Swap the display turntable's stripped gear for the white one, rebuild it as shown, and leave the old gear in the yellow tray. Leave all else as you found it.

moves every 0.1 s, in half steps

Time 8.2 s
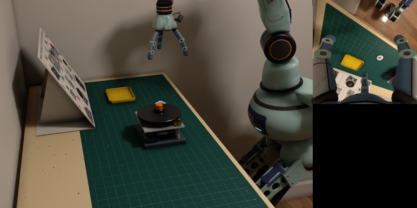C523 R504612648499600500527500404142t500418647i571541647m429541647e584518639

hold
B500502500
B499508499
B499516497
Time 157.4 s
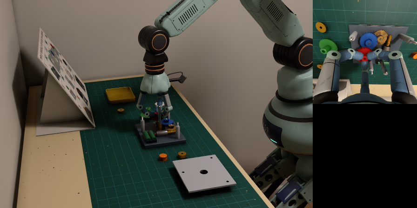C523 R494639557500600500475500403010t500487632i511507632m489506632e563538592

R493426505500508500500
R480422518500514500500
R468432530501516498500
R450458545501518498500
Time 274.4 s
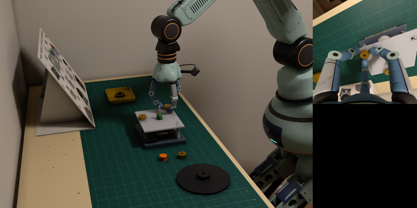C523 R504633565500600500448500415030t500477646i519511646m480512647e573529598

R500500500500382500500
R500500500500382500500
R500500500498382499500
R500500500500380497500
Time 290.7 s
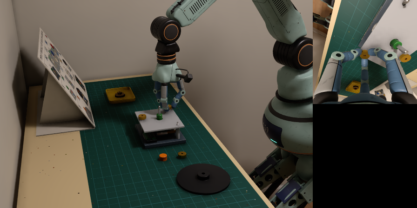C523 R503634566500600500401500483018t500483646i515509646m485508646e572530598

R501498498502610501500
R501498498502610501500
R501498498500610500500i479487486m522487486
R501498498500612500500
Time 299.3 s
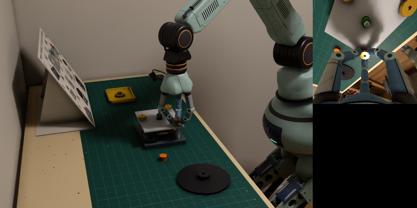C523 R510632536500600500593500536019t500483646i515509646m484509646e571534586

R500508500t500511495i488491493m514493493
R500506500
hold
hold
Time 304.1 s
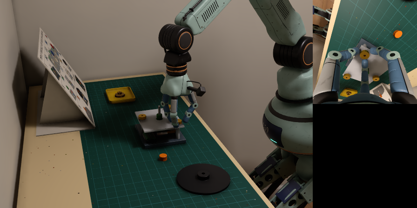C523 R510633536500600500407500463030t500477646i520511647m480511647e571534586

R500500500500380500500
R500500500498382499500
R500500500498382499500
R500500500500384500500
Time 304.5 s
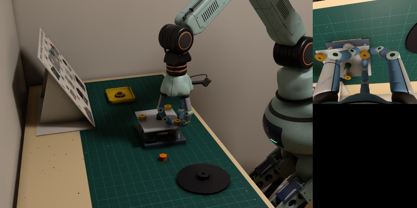C523 R510633536500600500472500404030t500477646i520511647m480511647e571534586

R500500500500384500500
R500500500500382500500
R500500500500382500500
R500500500501382498500
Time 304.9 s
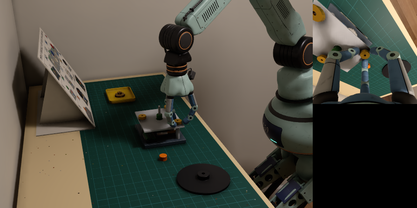C523 R510633536500600500546500411030t500477646i520511647m480511647e571534586

R500500500501380498500
R500500500498382499500
R500500500498382499500t500504500i496498500m504498500
R500500500498384499500
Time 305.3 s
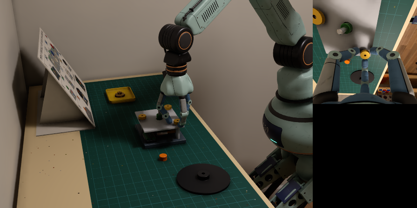C523 R510633536500600500600500492029t500477646i519511647m481511647e571534586

R500502500500388500500t500504500i496498500m504497500
R500502500500432500500t500504500i495497500m504497500
R500500500500474500500t500504500i500499500m501500500
R500500500t500501500i498498499m502499499
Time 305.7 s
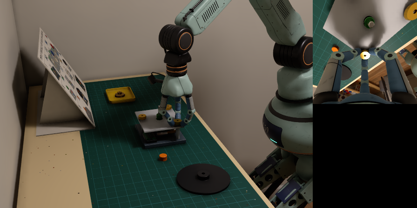C523 R510633536500600500590500544022t500482647i517510648m483509647e571535586

Rt500505497i491494495m509495495
R500500500500510500500t500510495i485491492m515492492
R500500500500550500500
R500500500500594500500
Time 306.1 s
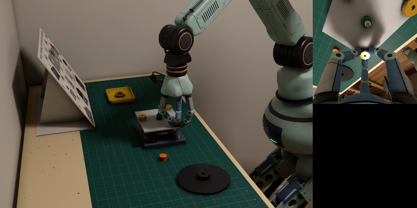C523 R510633536500600500595500530019t500483646i516509647m485509646e571535586

R500500500502616501500i485493492m514492493
R500500500502618501500t500511494i483492490m516491491
R500500500502620501500t500513493i481491489m517490490
R500498500499618502500t500514493i480490489m518490489
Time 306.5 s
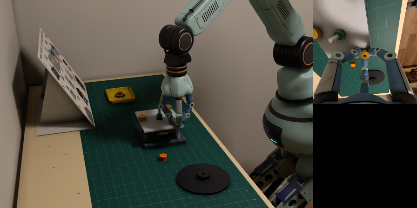C523 R510634536500600500589500455019t500483646i515509646m485508646e571535586

R500498500499618502500i481490489
R500498500502616501500
R500500500502618501500
R500500500500618500500
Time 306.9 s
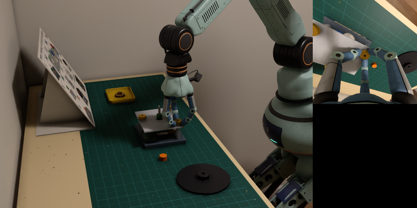C523 R510634536500600500510500401019t500483646i515509646m485508646e571534586

R500498500500620500500
R500498500500618500500
R501498498502618501500
R501498498502616501500
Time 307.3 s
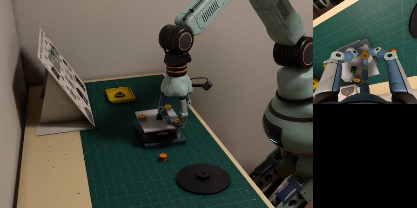C523 R510634536500600500437500423019t500483646i515509646m485508646e571535586

R500500500500616500500
R500500500499618502500
R500498500502618501500
R500498500502620501500
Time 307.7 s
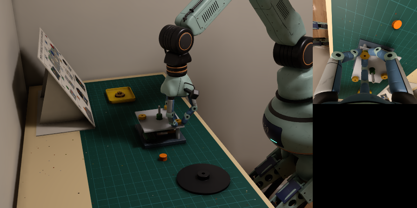C523 R510634536500600500401500511019t500483646i515509646m485508646e571535586

R500500500502618501500
R500498500499616502500
R500498500499618502500
R500498500502618501500
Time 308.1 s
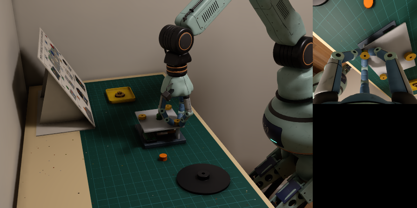C523 R510634536500600500446500584019t500483646i515509646m485508646e571534586

R498500499502618501500
R500500500502616501500t500510496i485493493m514492493
R500498500500616500500t500503499i495497498m505497498
R500498500500610500500t500499500i501500500m499500500
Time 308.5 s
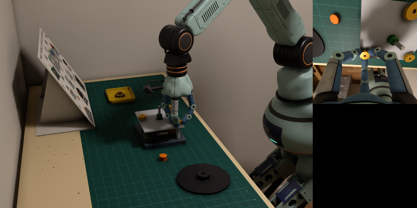C523 R510634536500600500521500598019t500483646i515509646m484508646e571535586

R500500500502570501500t500497500i503501500m498501500
R500500500502524501500t500497499m498501499
hold
hold
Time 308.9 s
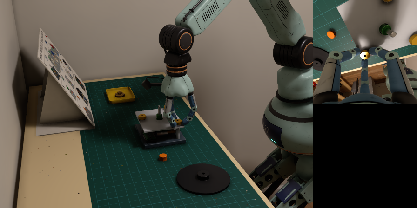C523 R510633536500600500559500580025t500479645i518510647m482510646e571535586

R500500500498450499500
R500498500498400499500t500500501i501501500m499501501
R500498500500384500500t500499501
R500500500500382500500i502501500
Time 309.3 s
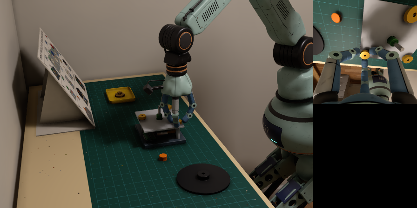C523 R510633536500600500505500600027t500478646i519511647m481510646e571534586

R500500500498382499500i501501500m499501500
R500500500498382499500t500499500
R500500500498380499500
R500500500501382498500
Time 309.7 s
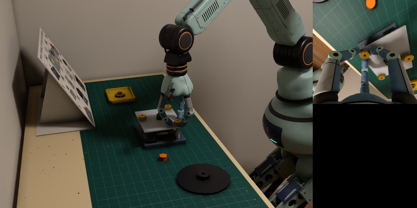C523 R510633536500600500425500566029t500477646i520512647m480511647e571534586

R500500500500384500500
R500500500498380499500
R500500500498380499500
R500500500500380500500
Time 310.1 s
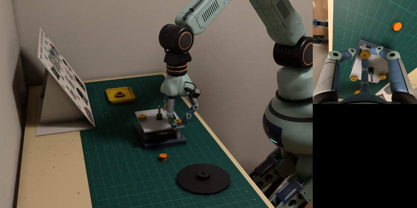C523 R510633536500600500401500483030t500477646i520512647m480511647e571534586

R500500500500382500500
R500500500501384498500
R500502500501384498500
R500500500498380499500
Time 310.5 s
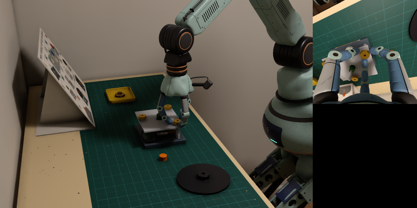C523 R510633536500600500442500419030t500477646i520512647m480511647e571534586

R500500500498384499500
R500500500500382500500
R500500500500382500500
R500500500500380500500
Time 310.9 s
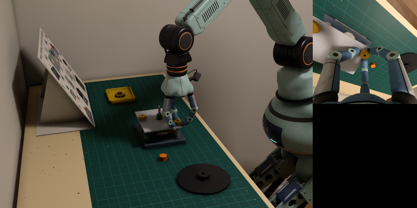C523 R510633536500600500537500407030t500477646i520512647m480511647e571534586

R500500500501382498500
R500500500501384498500
R500500500498382499500
R500500500498380499500t500504500i496497500m504498500
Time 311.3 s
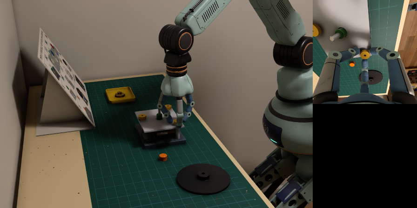C523 R510633536500600500595500470030t500477646i520512647m480511647e571534586

R500500500498380499500
R500502500500388500500t500504500i496497500m504498500
R500502500500430500500t500504501i498499500m504498500
Rt500501499i496498498m503498498
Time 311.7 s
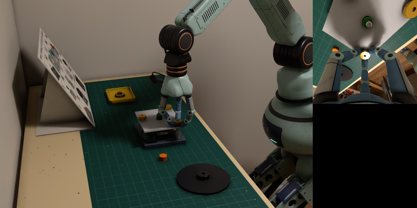C523 R510634536500600500591500542023t500481647i517510647m483510647e571535586

Rt500507496i489494494m510494494
R500500500500500500500t500512493i482489489m517491490
Rt500514493i481489488m518490489
R500498500500508500500i481489489m518490490
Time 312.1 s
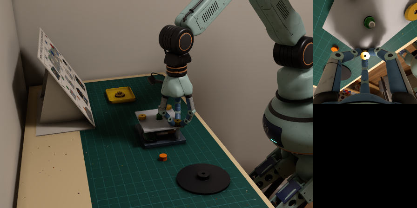C523 R510634536500600500590500544019t500482645i516509646m485509646e571535586

R500498500500550500500
R500498500500594500500
R500498500502614501500
R500498500502618501500
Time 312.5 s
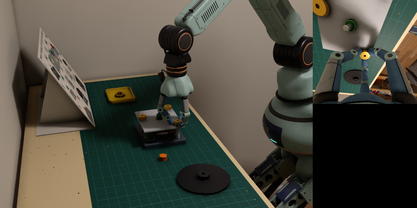C523 R510634536500600500599500486019t500483645i515508646m485509646e571535586

R500498500502616501500
R500498500502620501500
R500498500500620503500
R500498500499618502500
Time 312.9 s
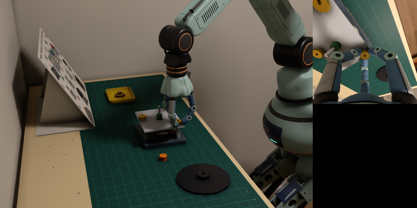C523 R510634536500600500552501415019t500482645i515508646m485508646e571535586

R500498500500618500500
R500498500500616500500
R500498500502618501500
R500498500502618501500
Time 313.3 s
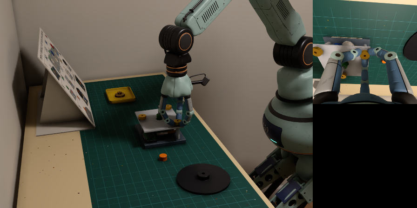C523 R510634536500600500466500406019t500482645i515508646m485508646e571535586

R500498500500618500500
R500498500500616500500
R500498500502616501500
R501498498502616501500
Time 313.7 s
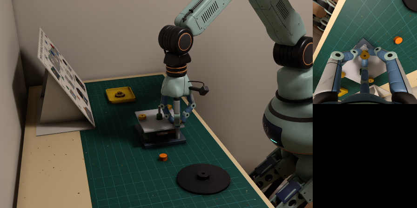C523 R510634536500600500406500466019t500482646i515508646m485508646e571535586

R501498498500620503500i482491490m517491490
R500498500499618502500
R500498500500620500500
R500498500500620500500
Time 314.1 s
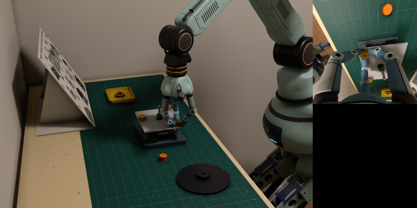C523 R510634536500600500415500552019t500482645i515509646m485508646e571535586

R500498500502620501500
R500498500502618501500
R501498498502616501500
R500498500500620503500t500510495i487492493m514493493
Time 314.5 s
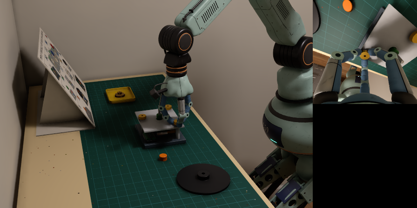C523 R510634536500600500489500599019t500483645i515509646m485508646e571535586

R500498500500616503500t500503499i495497498m505497498
R500498500500608500500t500499500i501501500m499500500
R500498500500570500500t500497500i502502500m497501500
Rt500496500i503502500m497502500
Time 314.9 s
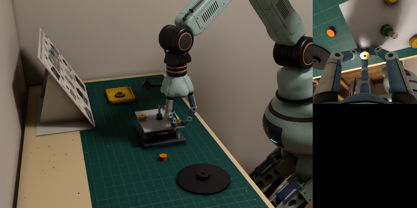C523 R510634536500600500558500582023t500480646i517510647m483510646e571534586

hold
Rt500499500i502501500m498501500
R500500500500492500500t500499500i502501500m498501500
R500500500500450500500t500498500i502501500m498501500
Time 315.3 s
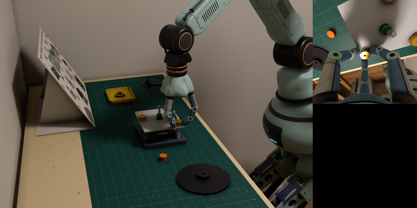C523 R510634536500600500557500582029t500478646i519511646m480511646e571534586

R500500500500406500500t500498501
R500500500500386497500m499501500
R500498500500382497500
R500500500498380499500
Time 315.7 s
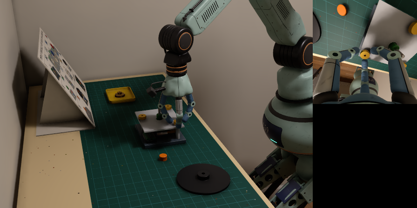C523 R510633536500600500482500598032t500476647i521512647m479512646e571535586

R500500500498382499500
R500500500500382500500
R500500500500384500500
R500500500498382499500
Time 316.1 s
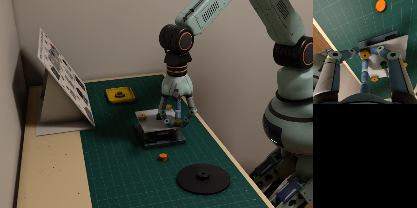C523 R510633536500600500412499548033t500476647i521512647m479512646e571534586

R500500500498382499500
R500500500498382499500
R500500500500382500500
R500500500500382500500
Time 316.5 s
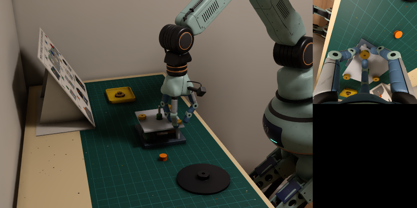C523 R510633536500600500404500473033t500476647i521512647m479512646e571534586

R500500500501382498500
R500500500501382498500
R498500499498384499500
R500500500498382499500
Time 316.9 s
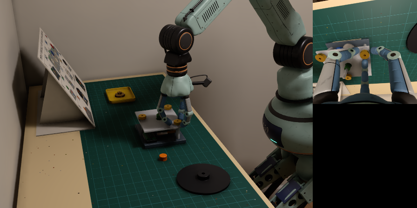C523 R510633536500600500471500404033t500476647i521512647m479512646e571534586

R500500500500380500500
R500500500500382500500
R500500500501380498500
R500500500501384498500
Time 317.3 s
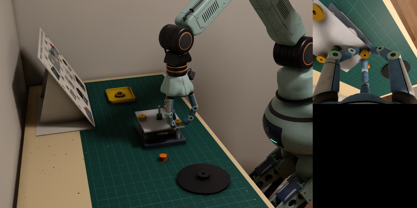C523 R510633536500600500557500418033t500476647i521512647m479512646e571534586

R500500500498384499500
R500500500498380499500
R500500500498382499500t500505500i496497500m504498500
R500502500500382500500
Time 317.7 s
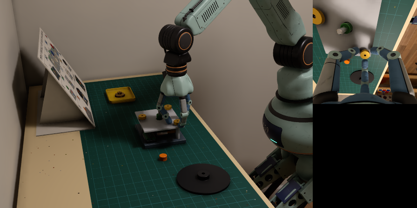C523 R510633536500600500598500481032t500476647i521512647m479512646e571535586

R500502500500390500500t500506500i496498500m504498500
R500500500500434500500t500506500i495498500m504498500
R500500500500476500500t500503500i499500500m504498500
Ri499499499m501499499
